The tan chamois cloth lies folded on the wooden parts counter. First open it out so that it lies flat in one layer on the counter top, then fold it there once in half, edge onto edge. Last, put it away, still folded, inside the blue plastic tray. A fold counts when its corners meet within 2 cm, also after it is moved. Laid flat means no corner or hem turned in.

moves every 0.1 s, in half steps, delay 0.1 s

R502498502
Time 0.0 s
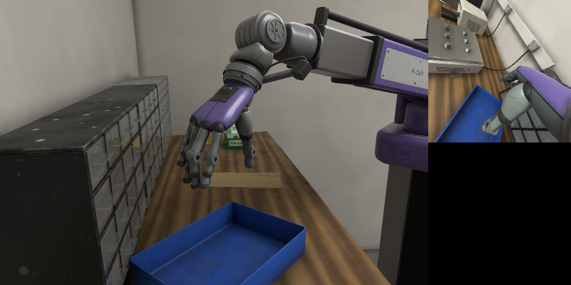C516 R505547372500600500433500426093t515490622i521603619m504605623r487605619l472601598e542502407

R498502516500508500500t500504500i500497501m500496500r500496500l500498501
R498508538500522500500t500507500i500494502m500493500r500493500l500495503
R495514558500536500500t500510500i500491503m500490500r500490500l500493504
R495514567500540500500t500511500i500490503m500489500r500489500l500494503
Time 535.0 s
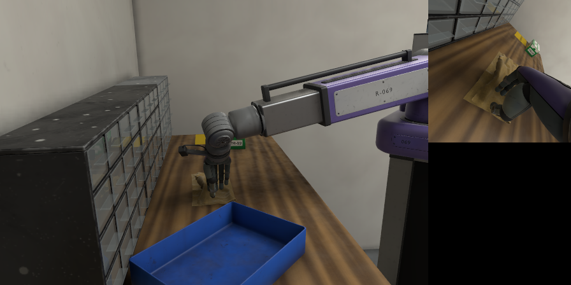C516 R497598468500600499494501600025t515527622i521568623m504568623r488569619l473570608e526543446

R502510500
R502514500
R500514500
R500512500
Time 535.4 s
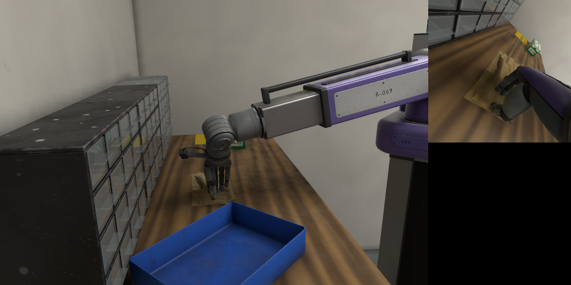C516 R497600468500600499493501600025t515527622i521568623m504568623r488569619l473570608e527544446

R500510500
R502508500500498500500
R502508500
hold
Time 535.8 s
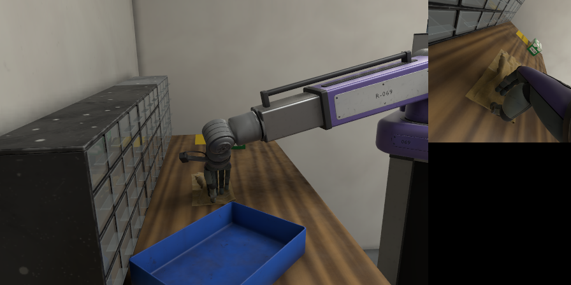C516 R497602468500600499493501600025t515527622i521568623m504568623r488569619l473570608e526546446

hold
R500502500496500499500
R500502500492500498500
hold
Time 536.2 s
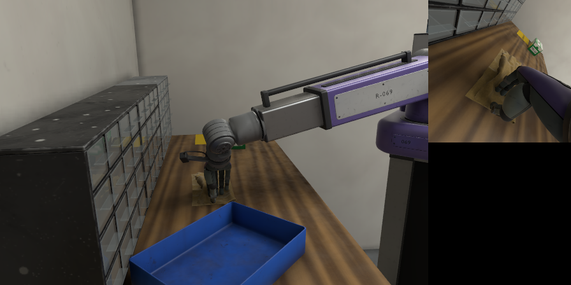C516 R497602468500600497493503600025t515527622i521568623m504568622r488569619l473570608e527546446

Rm500500501
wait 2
R500504500496502501500t500503500i500499500m500498500r500496500l500496500
R502504502t500505500i500497500m500495500r500495500l500494500
R502504502494500501500r500495500
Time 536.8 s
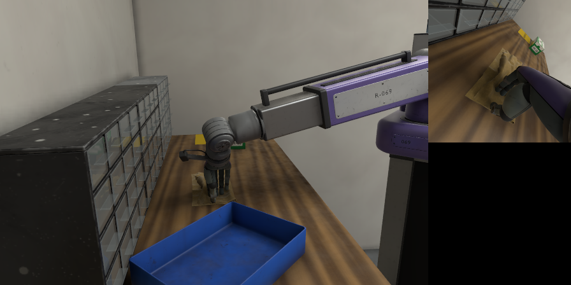C516 R497602468501600495493505600025t515527622i521568623m504568623r488568619l473570608e526546447

R500504502494500499500t500504500i500497500r500495500l500495500
R500502500494500499500t500504500i500497500m500496501r500495500l500496500
R500502500494500499500t500504500i500497500r500495500l500496500
Rt500504500i500497500m500496501r500495500l500496500
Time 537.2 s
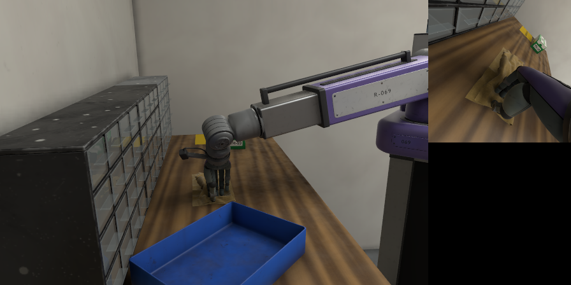C516 R497602468501600492493508599015t515532622i521564623m504562622r488562619l472563608e526545449

R500504502496500501500t500504500i500497499m500496500r500495500
Rt500504500i500497499m500495500r500495500l500496500
R502502500496500499500t500504500m500496500r500495500l500496500
Rt500504500i500501501m500496501r500495500l500496499
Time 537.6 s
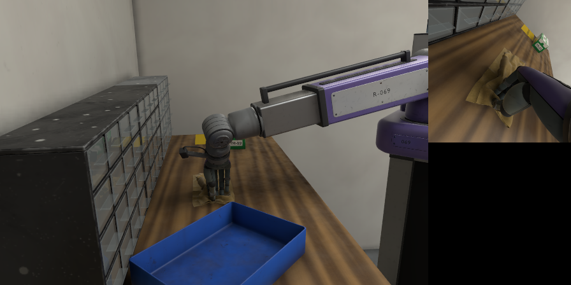C516 R497602468501599490493510599006t515537622i521559622m504556622r488555620l472559608e526545450

Rt499505500m500496501r500495500l500496499
R500502500t499505500m500496501r500495500l500496499
Rt500506500i500499500m500495500l500501500
Rt500507499i500496499
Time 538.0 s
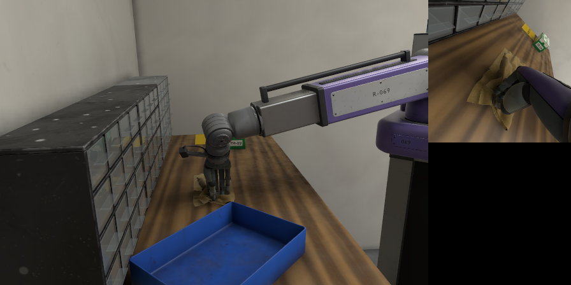C516 R497602468501599489493511599001t515540623i521561622m504551623r488549620l472553607e526544450

R500504500498500502500t500508499m500499499l500502501
Rt500503498i500496499l500501501
Rt500503498i500501500
Rl500497499
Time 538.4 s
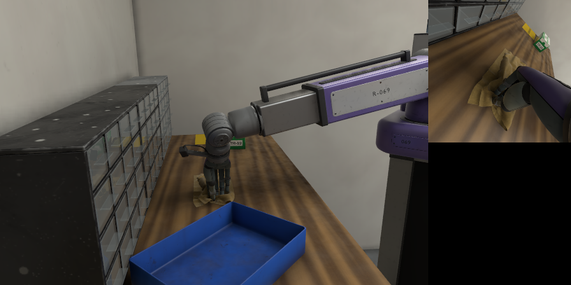C516 R497602468501599488493512599000t515541624i521558622m504551624r488548620l472555607e526544451

Rl500495499
Ri500501501
Ri500501501
Rt500507498i500504501r500504500l501503501
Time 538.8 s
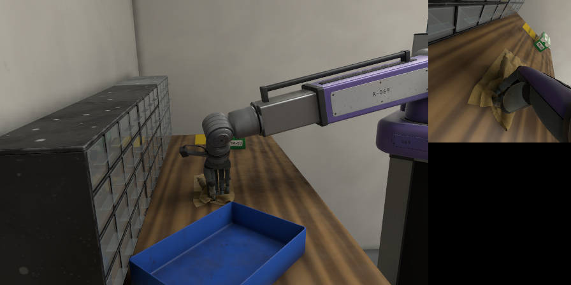C516 R497602468501599488493512599000t515540623i521559622m504551623r488548620l472552607e526544451

R502502498t501513495i500499500m500496499l501502501
Rt501518492i500496499m500494498r500503500
R500500500t501518492
Ri500495499r500499500
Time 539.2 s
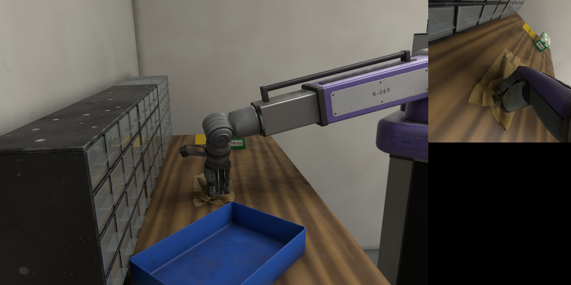C516 R497602468501599488493512599000t516544622i521560622m503551624r488551620l473553607e526544451

hold
R502498500
R502494500m502493497l500499500
R502490500
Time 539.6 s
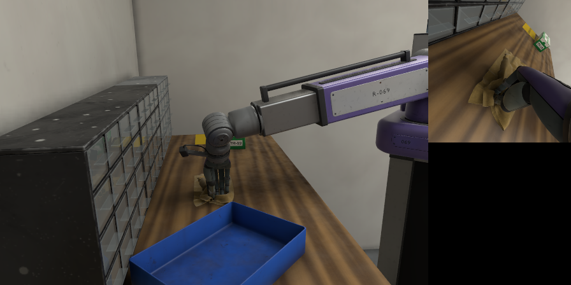C516 R497602468501599488493512599000t517546621i521560622m503550624r488550620l473553607e526544451

R501482504
R501474506
R500466510
R499458514
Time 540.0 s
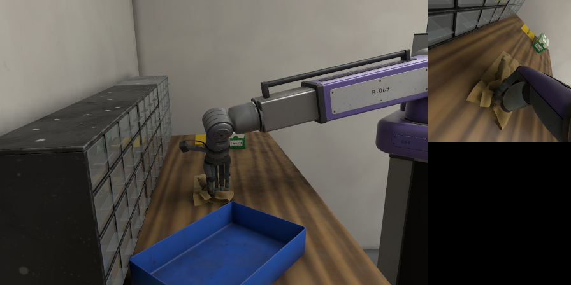C516 R497598469501599488493512599000t517546621i521560622m504551624r488550620l473552607e527542451

R500452518
R500448520
R499448522
R500458518
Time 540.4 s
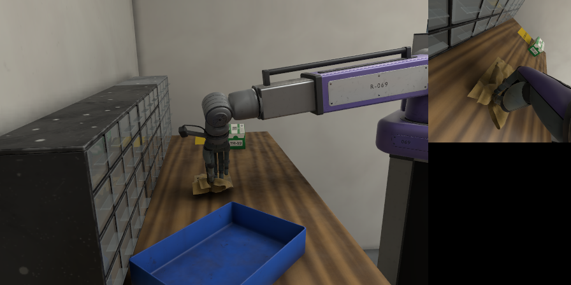C516 R497590472501599488493513599000t517546621i521560622m504551624r488550620l473552607e527534454

R500476510
hold
hold
hold
hold
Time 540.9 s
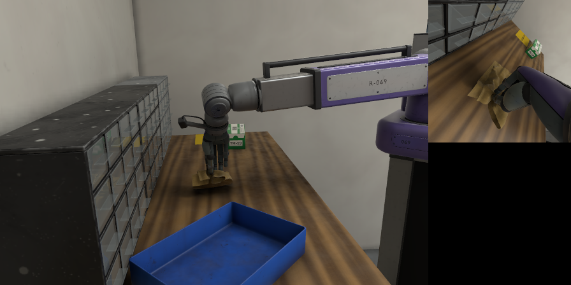C516 R496585474501599488493512599000t517546621i521560622m504551624r488550620l473552607e527530456

hold
R499482512502494500500
R499466524502488502500
R498454534502484502500
R498452534501482504500
R498438536501474504500
